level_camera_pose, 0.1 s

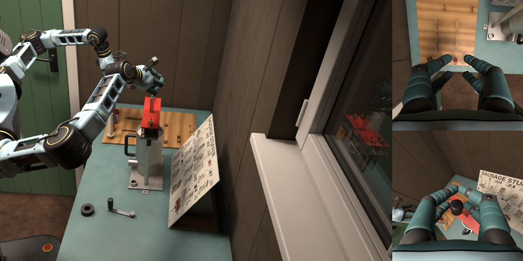R -63 625 1187, 49 46 74, 63 39 -66, 0, tips 19 -5 131, 19 8 130, -19 18 131, -19 -23 131. L -264 804 1479, 34 94 3, 8 0 -100, 20, tips 19 18 131, 19 -18 131, -19 -18 131, -19 18 131. Base. Camera 1870, 7 57 82, 99 -13 0
R484656547549546574563539434000t500500500i500500500m500500500r500500500 L434701620534594503508500400020t500500500i500500500m500500500r500500500 B500500500

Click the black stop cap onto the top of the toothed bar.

R482657552563531572573508432000t500503499i500497498m500495498r500506499 L434701620534594503508500400021t499500500m500499499
